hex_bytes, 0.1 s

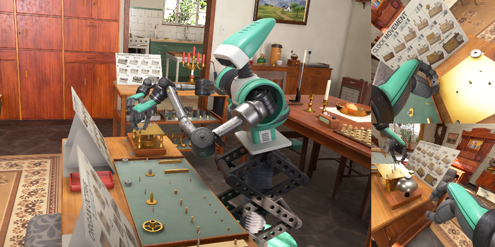R -226 499 1859, 12 85 -51, -64 -32 -70, 37, tips 15 21 124, 24 73 126, 6 73 125, -10 41 66, -21 40 59. L -165 466 1526, 0 100 0, 98 0 22, 16, tips 15 -30 124, 24 -60 126, 6 -62 125, -10 -42 56, -22 -42 51. Base. Camera 595, 2 27 96, 100 -8 0

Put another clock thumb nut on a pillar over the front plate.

8008008008008008009E88008008008008008008008008008008008008008008008017FE813800800800FAA800800800800800800800800800800800800800800800800800800
